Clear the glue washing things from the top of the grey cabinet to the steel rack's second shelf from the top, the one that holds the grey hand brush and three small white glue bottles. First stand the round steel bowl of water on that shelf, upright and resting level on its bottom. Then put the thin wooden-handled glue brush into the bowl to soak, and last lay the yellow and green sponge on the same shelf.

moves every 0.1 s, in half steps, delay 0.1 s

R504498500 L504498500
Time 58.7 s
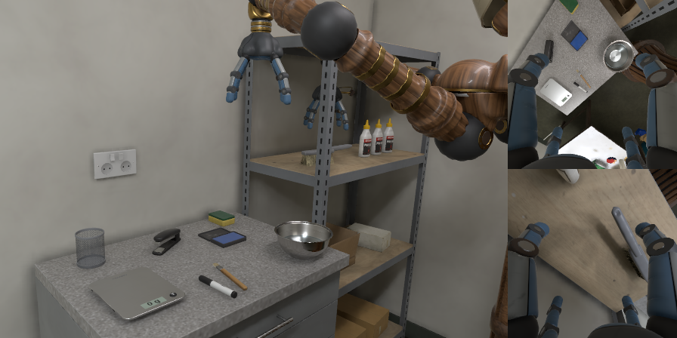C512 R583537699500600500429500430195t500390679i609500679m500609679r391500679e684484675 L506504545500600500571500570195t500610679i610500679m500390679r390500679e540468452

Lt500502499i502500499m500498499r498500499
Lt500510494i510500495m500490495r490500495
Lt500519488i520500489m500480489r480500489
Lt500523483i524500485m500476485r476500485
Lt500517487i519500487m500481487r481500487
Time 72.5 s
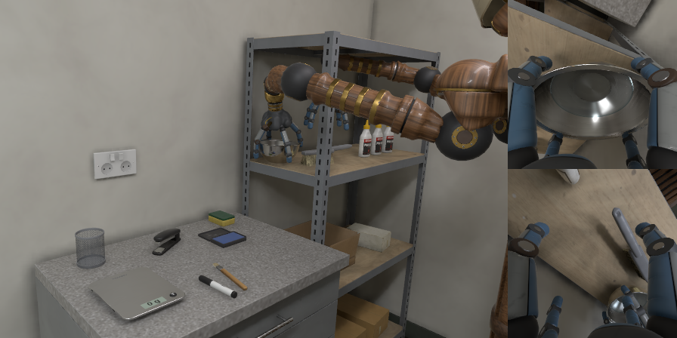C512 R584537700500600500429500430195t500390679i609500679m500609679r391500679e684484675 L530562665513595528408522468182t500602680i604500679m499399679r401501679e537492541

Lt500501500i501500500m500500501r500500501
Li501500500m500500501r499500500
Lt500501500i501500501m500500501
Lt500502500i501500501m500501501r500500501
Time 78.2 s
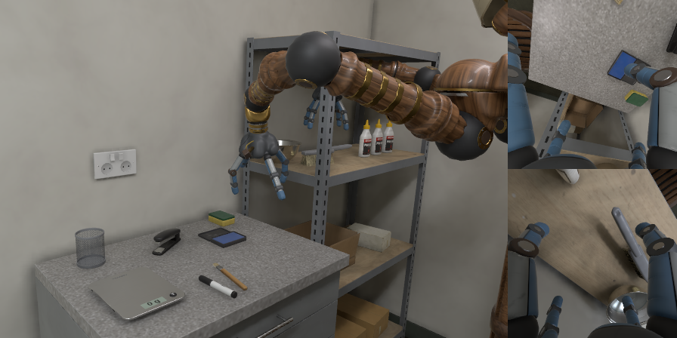C512 R583537700500600500429500430195t500390679i609500679m500609679r391500679e684484675 L510576562507598518410514458146t500586679i646500658m500421679r356500659e533482452

L485540403489494502500t500492500m500511500
L485540403491494501500t500492500m500512500
L483540404492494503500t500492500m500512500e518516455
L483540404491494504500t500492500m500512500e519516459
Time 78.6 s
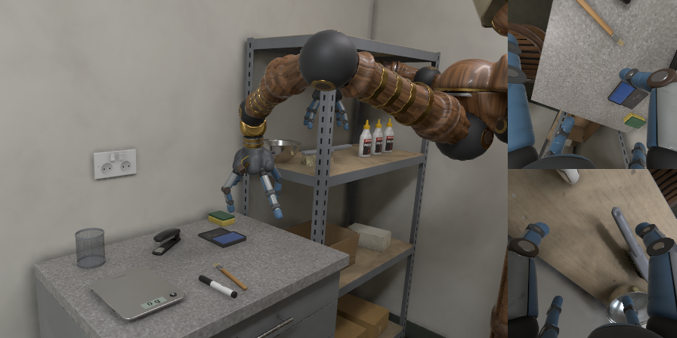C512 R583537699500600500429500430195t500390679i609500679m500609679r391500679e684484675 L505585540504599513412510453122t500576679i646500658m500434679r356500659e539483440

L483542404489492502500t500491500m500513500
L484540405489492502500t500489500m500513500
L484540405491494504500t500488500m500513497
L485542410491494504500t500488500m500513491
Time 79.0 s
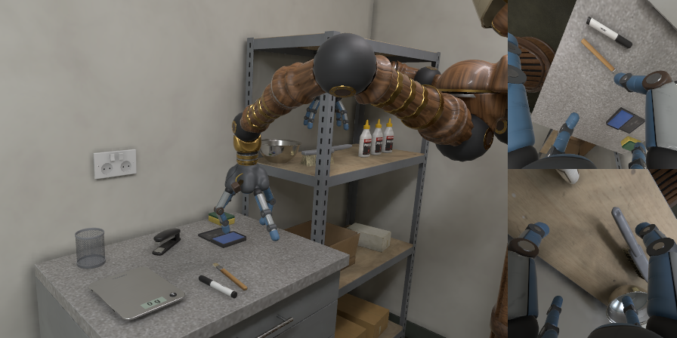C512 R583537699500600500429500430195t500390679i609500679m500609679r391500679e684484675 L500595519502600506415505448095t500564679i646500658m500449679r356500659e544486429

L486546416492494503500t500487500m500512488
L492554436492496503500t500487499m500511487
L498560456t500487493m500511492
L502564477497498502500t500487488m500510496
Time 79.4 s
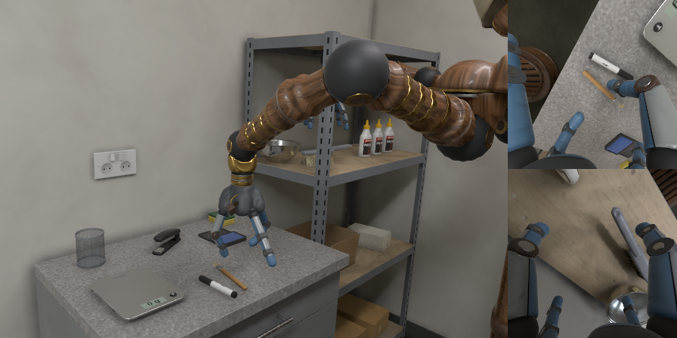C512 R583537699500600500429500430195t500390679i609500679m500609679r391500679e684484675 L497605504501600502416502445066t500550679i646500658m500464667r356500659e548489422

L506562491t500489487m500503499
L507546500t500489490m500504499
L507528503t500491495
L504512502t500493498
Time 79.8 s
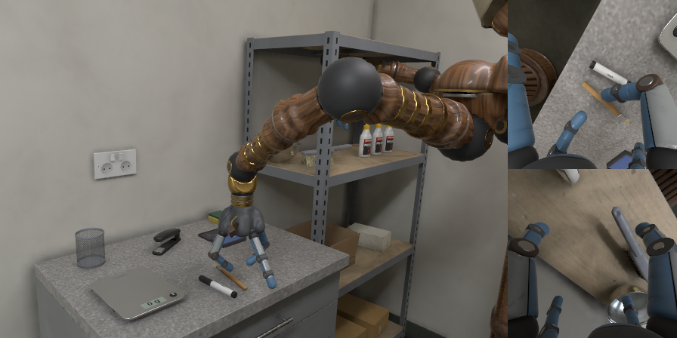C512 R583537699500600500429500430195t500390679i609500679m500609679r391500679e684484675 L498619501500600500417501444040t500532664i646500658m500472663r356500659e546496422

Lt500497501m500501500
Lt500504502i498500502m500506497r500500499
Lt500507501i500500499m500500501r498500498
L503500501t500499499m500501501
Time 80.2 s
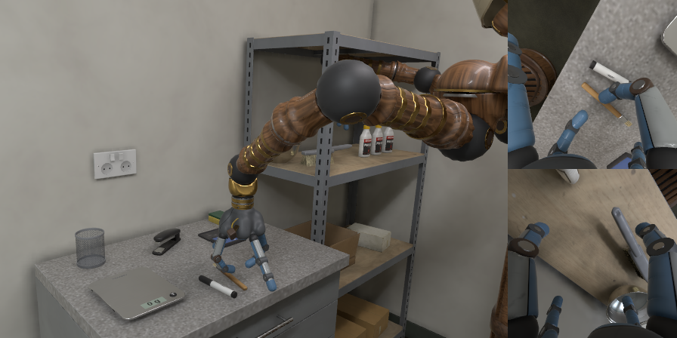C512 R583537699500600500429500430195t500390679i609500679m500609679r391500679e684484675 L498620501500600500417500444034t500530664i645500658m500476661r357500661e545497423

L503508501t500496498i501500499m500499501
L504520502t500492496i501500499m500505496r499500499
L503534505498498501500t500497500i504500496m500501500r497500497
L503544508t500499500m500501500
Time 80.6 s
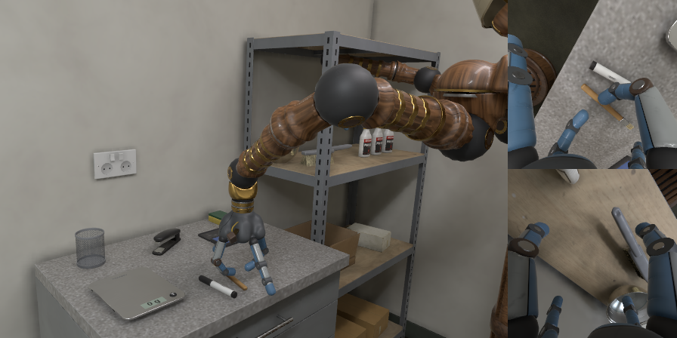C512 R583537699500600500429500430195t500390679i609500679m500609679r391500679e684484675 L498623501500600500417500444028t500526662i642500661m500478661r358500661e545499423

L503540505t500497499i501500499m500505498r499500499
L503528501t500499500i504500496m500500501r496500497
L502518499t500497499i503500497m500504498r498500498
L504514500t500500501i505500496m500496502r496500496
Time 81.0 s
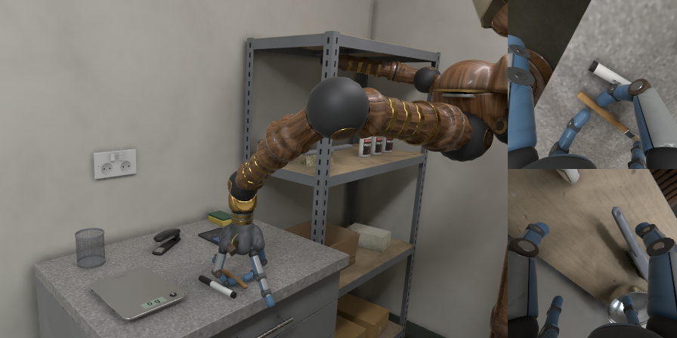C512 R583537700500600500429500430195t500390679i609500679m500609679r391500679e684484675 L498631502500600500417500444024t500524661i640500662m500480661r358500661e542504425

Lt500500501r498500498
L503502501r499500499
Lt500501502i504500496m500496502
hold
Li503500497m500496503
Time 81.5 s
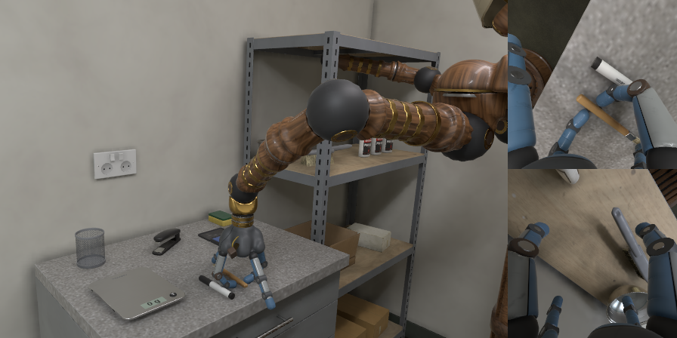C512 R583537699500600500429500430195t500390679i609500679m500609679r391500679e684484675 L498632502499600500417499444025t500523661i643500660m500478661r354500657e542505425

Lt500502503i503500497
L503504501t500500502m500499503
Lt500497502m500502502
Lt500497501m500503501
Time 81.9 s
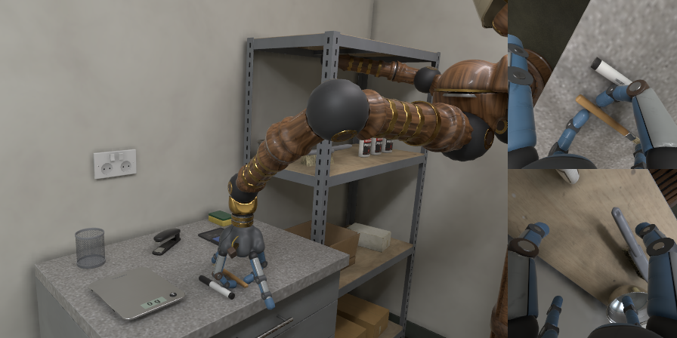C512 R583537699500600500429500430195t500390679i609500679m500609679r391500679e684484675 L498632502499600500417499444024t500522662i642500661m500478662r354500657e541505425

Lt500496501m500504501
Lt500496501m500504501
Lt500496501
Lt500496501m500503501
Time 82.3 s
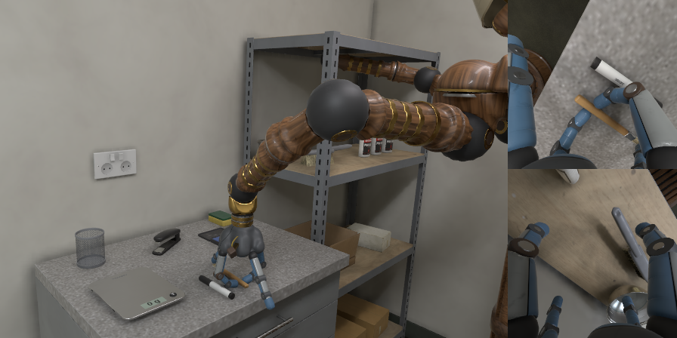C512 R583537699500600500429500430195t500390679i609500679m500609679r391500679e684484674 L498632502499600500417499444013t500516662i642500661m500483661r354500657e541505425

Lt500501501m500499501
Lt500499499i503500498m500504498r503500503
Lt500497497i499500501m500508495r507500506
Lt500494496i494500505m500510493
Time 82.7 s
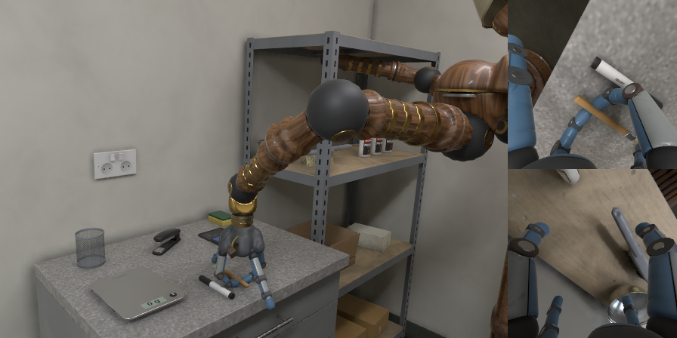C512 R583537700500600500429500430195t500390679i609500679m500609679r391500679e684484675 L498632502499600500417499444010t500515661i643500661m500484661r354500658e541505425

L504504500i492500506m500509494r507500506
Li491500507r508500506
Li493500505m500508495
Li492500505
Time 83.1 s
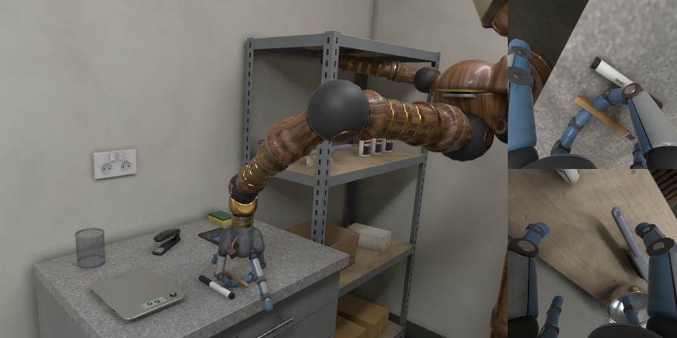C512 R583537699500600500429500430195t500390679i609500679m500609679r391500679e684484674 L498633502499600500417499444009t500514661i634500667m500486660r356500659e542505425

L504502500i496500503r508500506
L504496500i495500503
L504490500
L504484500i499500501r508500506
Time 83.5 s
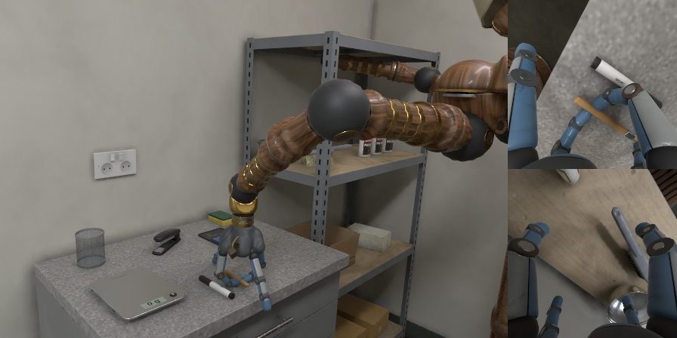C512 R583537699500600500429500430195t500390679i609500679m500609679r391500679e684484675 L498632502499600501417499444009t500514661i627500672m500485661r359500661e542505425

L504480500i498500501r508500506
L504472500m500509495r508500505
L504464500i499500500r508500505
L503450501i499500500r508500505
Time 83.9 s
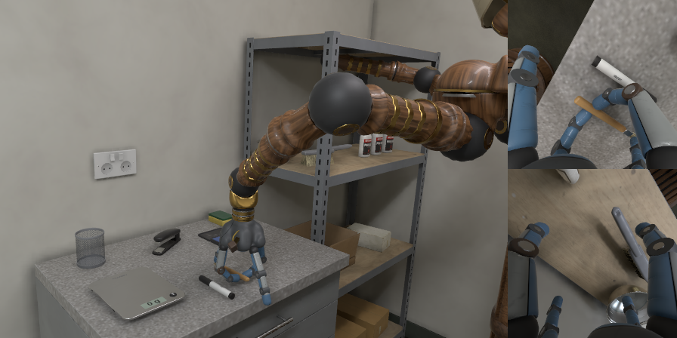C512 R583537699500600500429500430195t500390679i609500679m500609679r391500679e684484675 L498627502499600500417499444009t500514661i624500674m500485661r368500668e543502425

L503442501t500494496i497500501m500509494r508500504
L502450499i496500502r507500504
L503466501i495500502r506500504
L503482501
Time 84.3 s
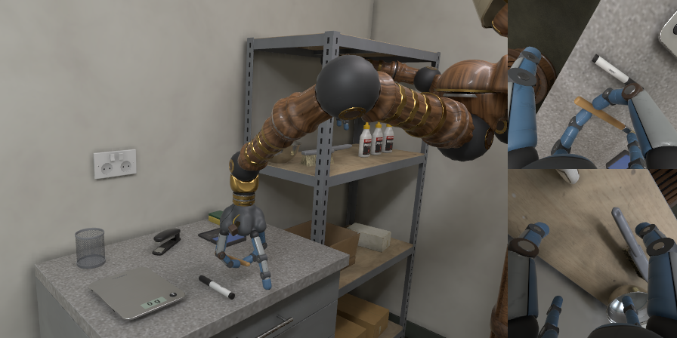C512 R583537699500600500429500430195t500390679i609500679m500609679r391500679e684484675 L498617502499600499417499444009t500514661i621500675m500486661r377500673e545495424

Li496500502r506500503
Li497500501r506500503
hold
L503496501
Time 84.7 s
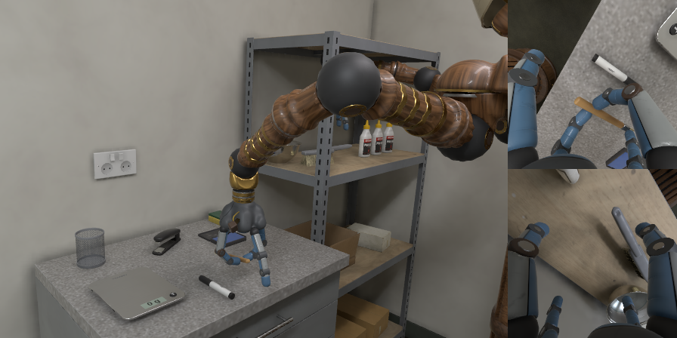C512 R583537699500600500429500430195t500390679i609500679m500609679r391500679e684484675 L498616502500600499417499444009t500514661i616500677m500486661r383500676e545494424

L501490509501500497500
L501482521502498492500
L500470540502494484500
L500456559501492480500e464514544
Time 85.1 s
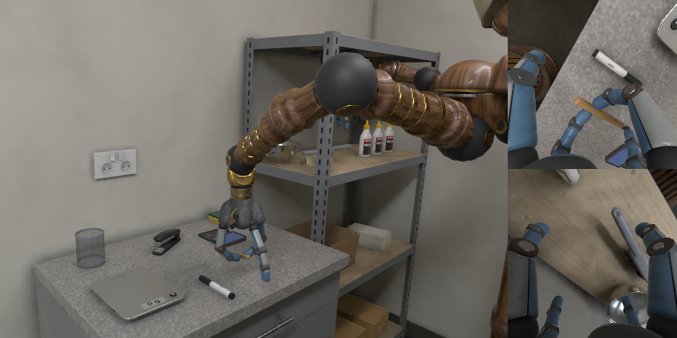C512 R583537699500600500429500430195t500390679i609500679m500609679r391500679e684484675 L498613505504600500418504442009t500514661i616500677m500486661r384500677e544494425

L501442575503492475500
L501436583504490469500
L500434588503490467500
L500434588504490469500
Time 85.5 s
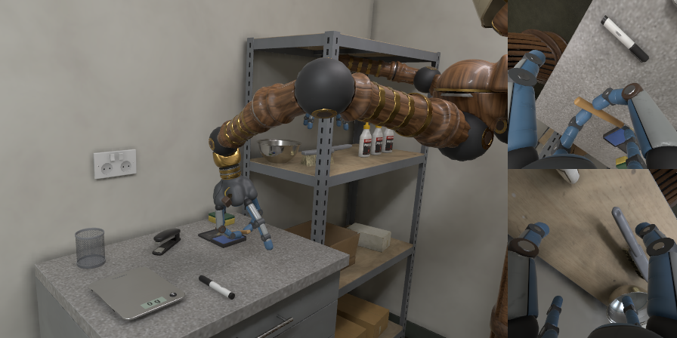C512 R583537700500600500429500430195t500390679i609500679m500609679r391500679e684484675 L498601522524597503425521437009t500514661i616500677m500486661r384500677e537496435

L503432586504490469500
L505432585503490472500
L505432585503492475500
L507430584504492476500
